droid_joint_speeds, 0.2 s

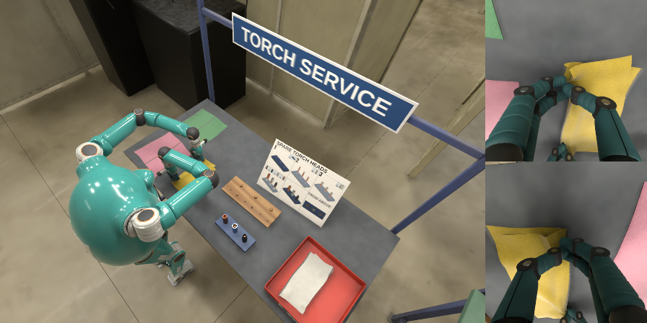R joints 87 18 -80 104 78 -86 15, 303 74 867, 0 -1 -100, 2 100 -1, 0, tips 0 -2 142, 12 -2 144, -12 -1 145. L joints 85 39 -78 86 -94 79 -26, 484 72 868, -1 -3 -100, -1 -100 3, 0, tips 0 3 142, 12 -7 145, -12 -1 143. Torso joints 483. Base. Camera -1 -768 2166, 42 40 -82, 70 -72 0

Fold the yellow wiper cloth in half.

[-0.01, 0.03, 0.00, 0.03, 0.00, 0.00, 0.00, 0.94, 0.000, -0.155, 0.050, 0.000, 0.155, 0.040, 0.000, 0.140, 0.035, 0.01, 0.00, 0.00, 0.01, 0.00, 0.01, 0.02, 0.92, 0.000, 0.145, 0.055, 0.000, -0.130, 0.040, 0.000, -0.125, 0.036, 0.000, 0.000, 0.000, 0.00]
